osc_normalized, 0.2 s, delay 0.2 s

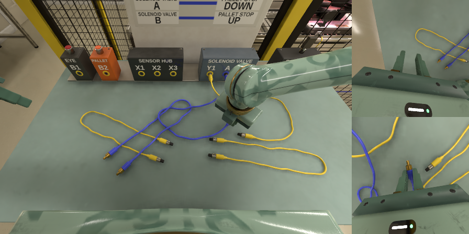R 412 -185 40, 19 -18 -97, -70 -71 -1, 14. L 386 386 178, 24 -7 -97, -27 -96 0, 28. Base. Head 0 57. Camera 159 0 453, 54 0 -84, 0 -100 0

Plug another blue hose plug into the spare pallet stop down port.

[0.101, -0.261, 0.090, 0.004, -0.003, 0.164, 0.99, 0.000, 0.000, 0.000, 0.000, 0.000, 0.000, 0.49, 0.000, 0.000, 0.000, 0.000, 0.000]
